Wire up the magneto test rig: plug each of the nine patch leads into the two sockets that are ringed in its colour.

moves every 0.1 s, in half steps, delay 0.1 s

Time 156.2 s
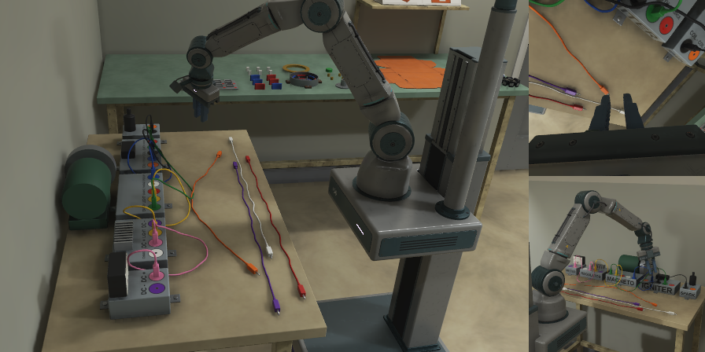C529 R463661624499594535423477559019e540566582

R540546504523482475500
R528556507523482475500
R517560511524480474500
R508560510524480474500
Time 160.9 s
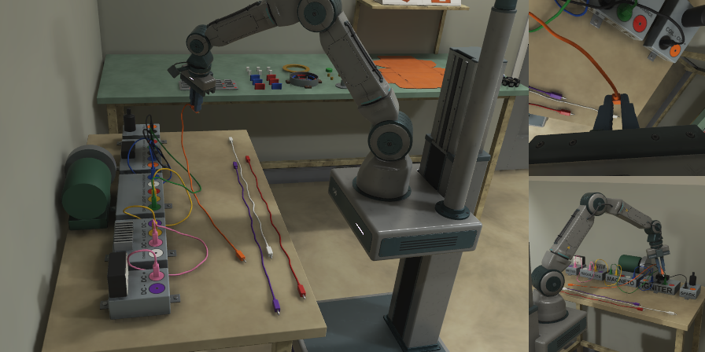C529 R451656637486597520435476572011e536571596

R433500555476520526500
R433502555476520526500
R433500555476520526500
R430502553477518525500
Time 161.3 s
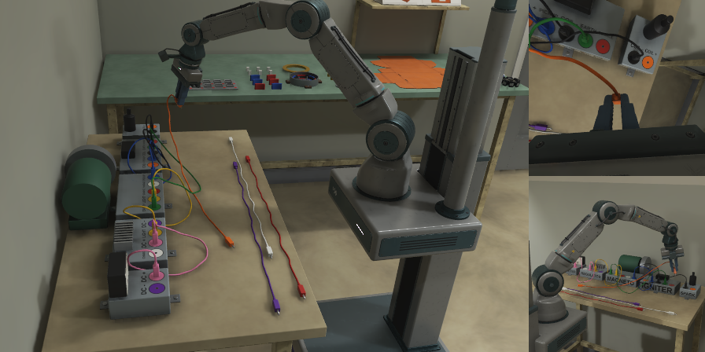C529 R437656648470595506451480584011e531580608

R431506551477518525500
R434522548476520526500
R439538542476520526500
R450556531476520526500
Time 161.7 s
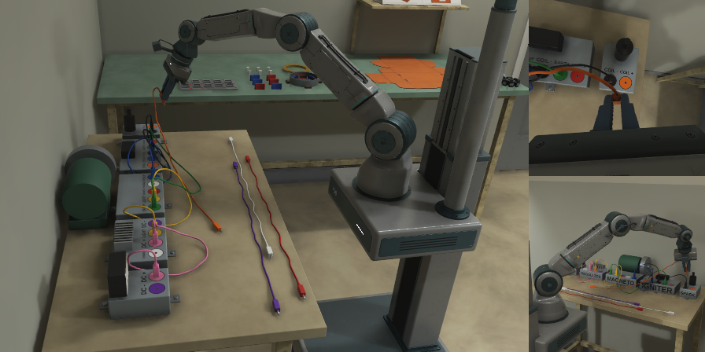C529 R423659658454589495466488593011e526594620

R462566518476520526500
R477564506480516522500
R487556500485512516500
R492540496
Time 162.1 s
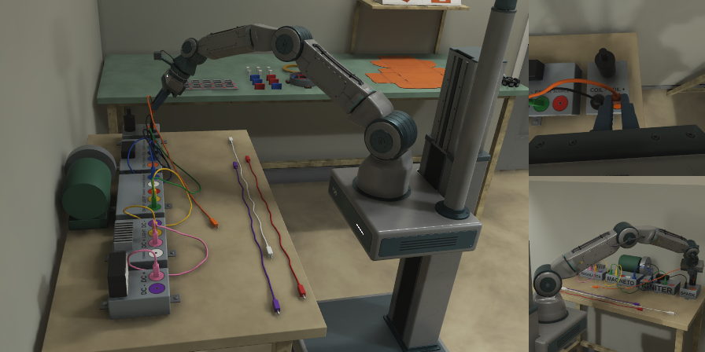C529 R416671662439578489479498598011e526601628

R497526497497502503500
hold
hold
R502500499
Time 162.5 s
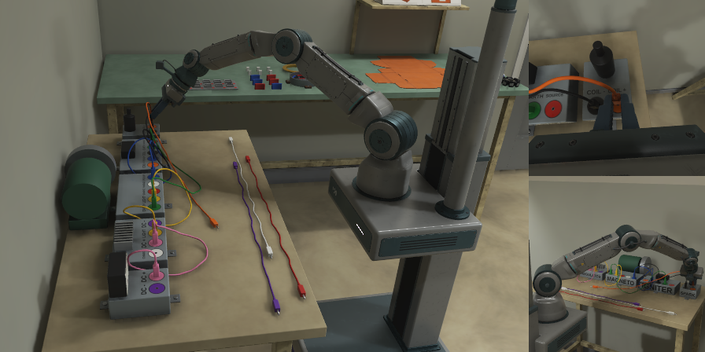C529 R415676661437576488481500598011e526602629

hold
hold
R500502500
R501506502
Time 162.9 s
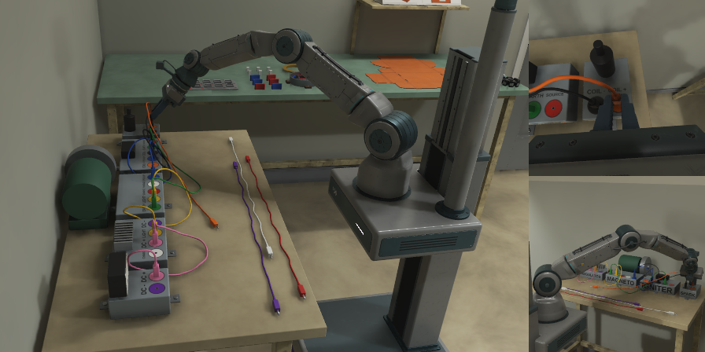C529 R416676661437577488481500598011e526602629

R501510502499500498500
R500512500
R499514498
R502512499
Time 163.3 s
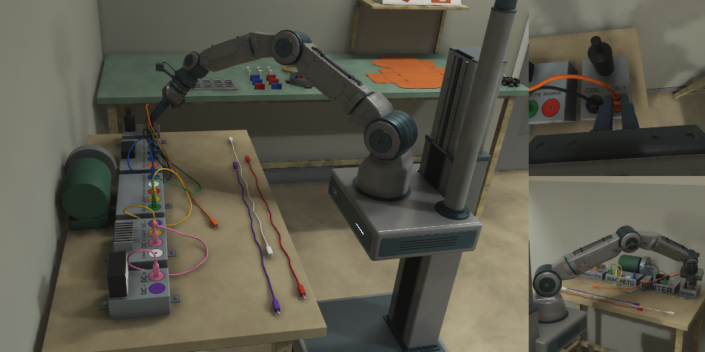C529 R416678662438577487481500598011e526604630

R502512499
R500514500
R500516500
R500516500
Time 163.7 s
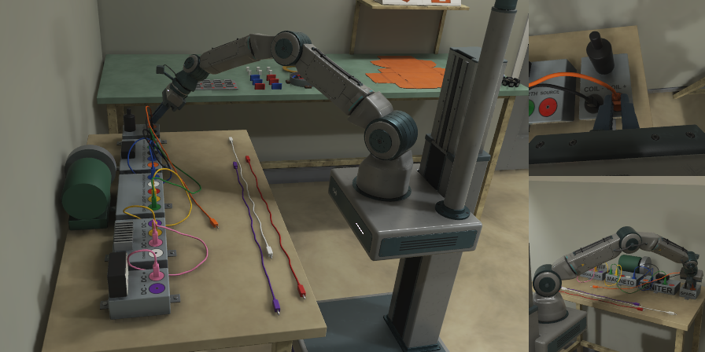C529 R416680662437577487481500598011e526605630

R500520500
R500524500
R500524500
R500524500
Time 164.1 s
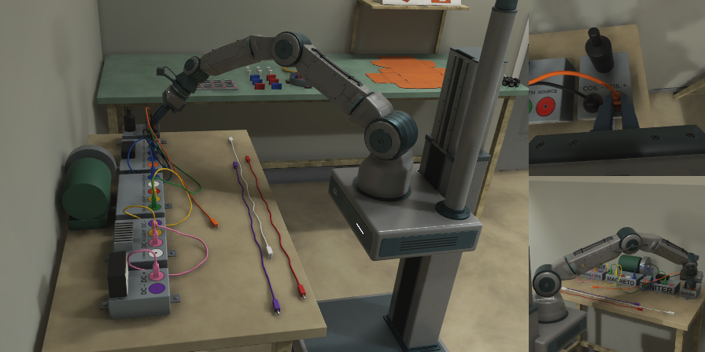C529 R416681662436576487481500598011e526605631

R500530500
R500534500
R500540500
R500544500
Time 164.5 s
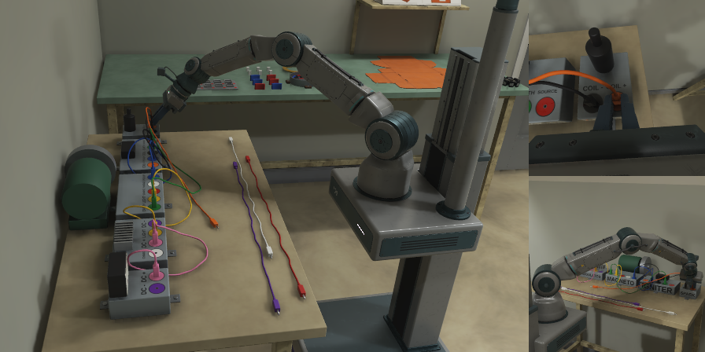C529 R416681662435575488481500598011e526605631

R498504501499500498500
R498504501500500496500
hold
hold
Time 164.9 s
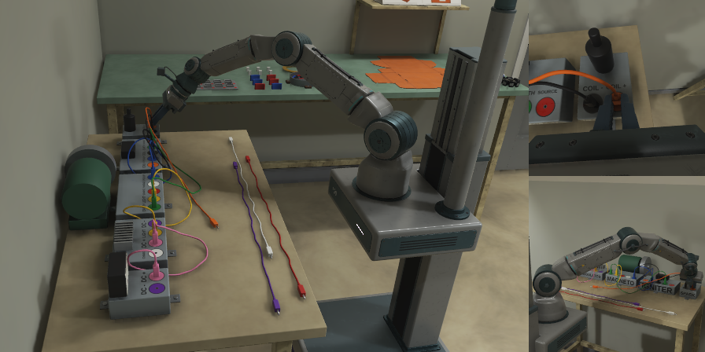C529 R415681662436576488481500598011e526605631

hold
hold
R500500500499500496500
R500496500
hold
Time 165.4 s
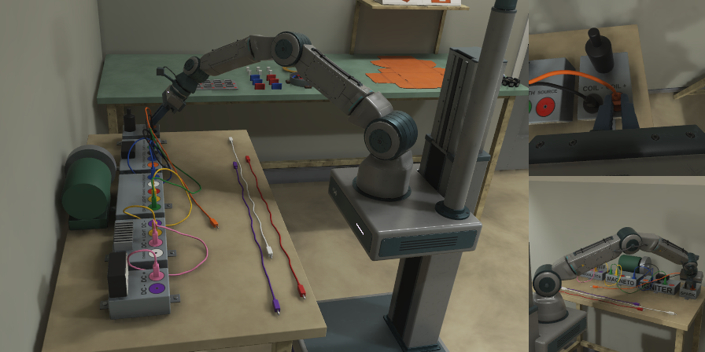C529 R415681662437577487481501598011e525605630

R502496499
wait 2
R502496499500500500510
R502496499500500500508
hold
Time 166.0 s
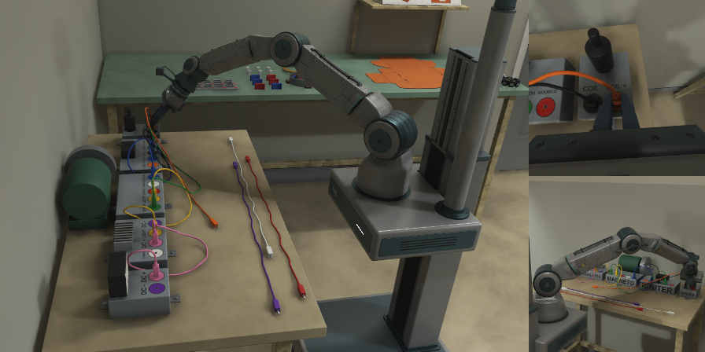C529 R415680662437577487481500598021e525605630

hold
R505496502499502496500
R516482503497506491500
R530460506494510483500
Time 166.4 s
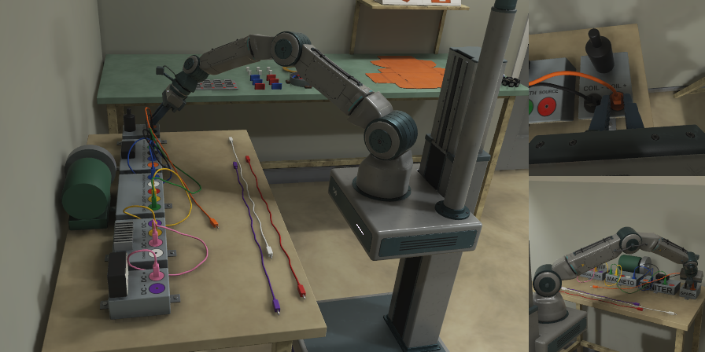C529 R416680662439578487482501598019e525604629

R548436508490514478500
R559418504488518474500
R563412492488518473500
R558426461487518471500
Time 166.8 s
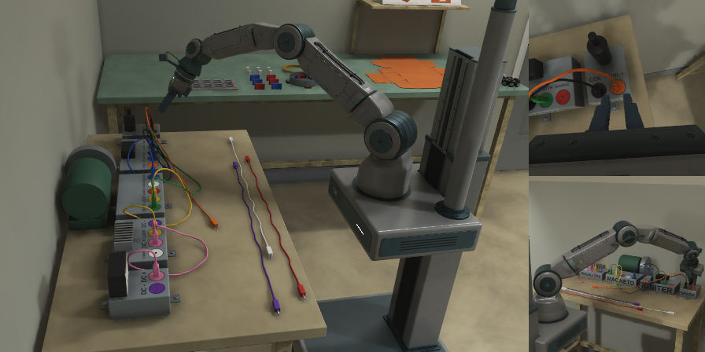C529 R426666663450586488493510599019e529593624

R552456427487518471500
R544482399487516471500
R539496387487516471500
R538502388487516471500
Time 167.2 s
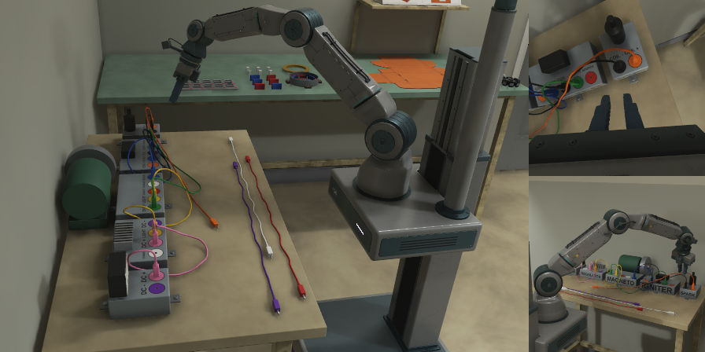C529 R437658647466593485508519598019e531582612

R538504388487518471500
R538504388487518471500
R538502388488516473500
R536502389488516473500
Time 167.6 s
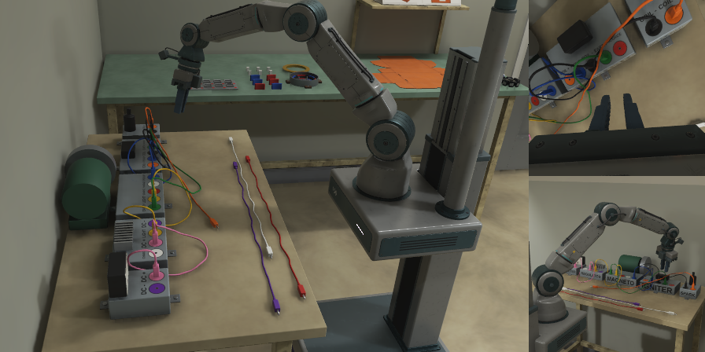C529 R444658624483596480525524594019e531576600

R536502389487516471500
R536502389487518471500
R538502388488518473500
R538502388488516473500
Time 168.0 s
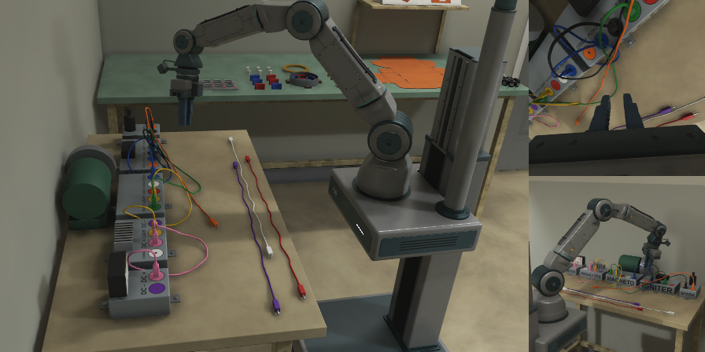C529 R452659602500596472542525587019e532573591

R536502389486516473500
R536504389485518471500
R538502388487518471500
R538502390488516473500
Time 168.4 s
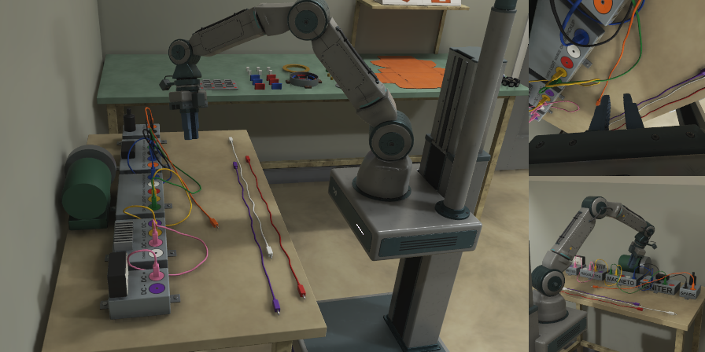C529 R460659578514592463557523579019e532572585

R536504391488516473500
R536516395486518473500
R534536400486518473500
R529562417487518471500
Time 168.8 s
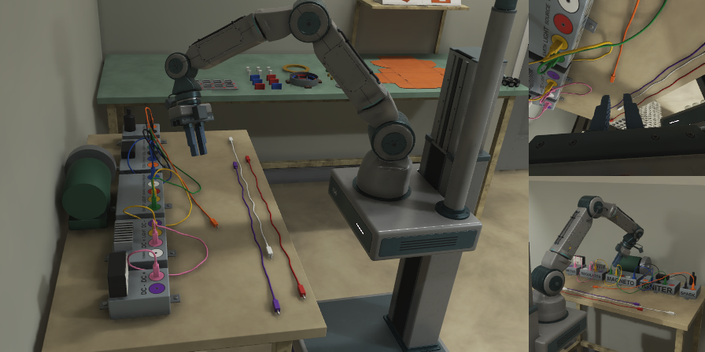C529 R467662556526584453570517569019e530573579

R521584441487516471500
R515590465488516473500
R512582481486518473500
R508562488487516477500
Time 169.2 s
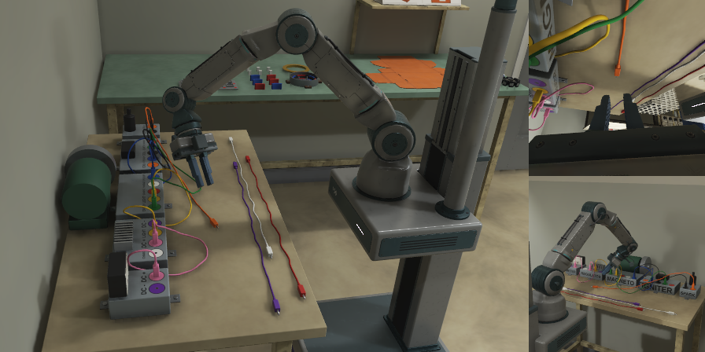C529 R472678545536573442580507559019e520584579

R504542494491514480500
R501520497495508487500
R500508500498504494500
hold
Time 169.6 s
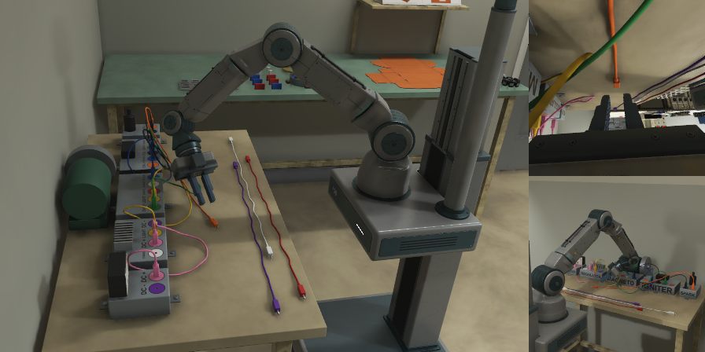C529 R473686544540564435585500552019e515590581

hold
hold
R510514486500502500500
R519530472500506500500
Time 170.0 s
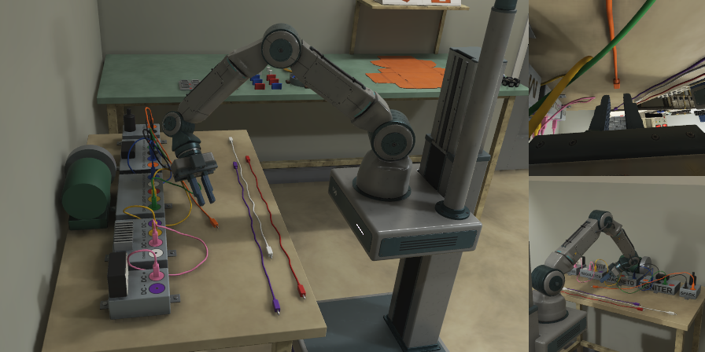C529 R473687543539564434586500551019e515590581

R520536467
R516532475
R509524484
R507516489
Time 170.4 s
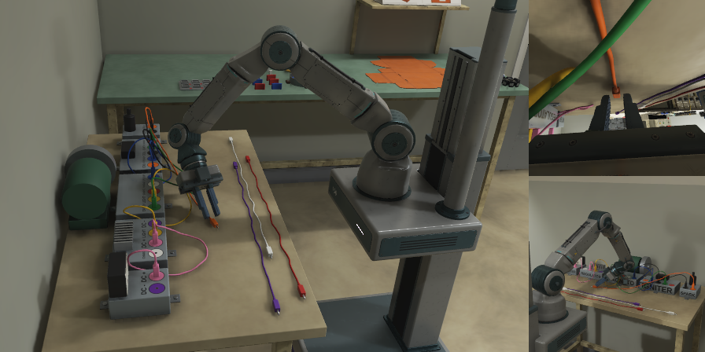C529 R477693537538564434587500550019e514591579

R504510494
R503508497
R500506500
R500504500
